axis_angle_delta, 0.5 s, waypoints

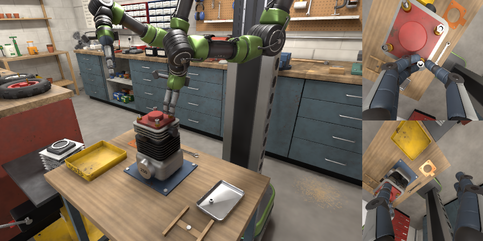R 535 -335 385, 0 0 -100, -59 -81 0, 126, tips 0 -75 146, 12 74 147, -12 74 147. L 506 -61 258, 10 -22 -97, -91 -41 0, 9, tips 0 13 145, 12 -13 147, -12 -13 147. Base. Camera 1027 395 549, -70 -56 -44, -61 79 -4

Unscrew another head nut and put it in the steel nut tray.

right position: 0.0 0.0 0.0; rotation: -0.01 -1.00 0.01 0.1; index: 0.0 0.0 0.0; middle: 0.0 0.0 0.0
left position: 0.0 -0.3 0.0; rotation: 0.09 0.08 0.99 27.3; gripper: 0.0; thumb: 0.0 -0.9 -0.3; index: 0.0 0.9 -0.3; middle: 0.0 0.8 -0.3
base: 0.0 0.0 0.0
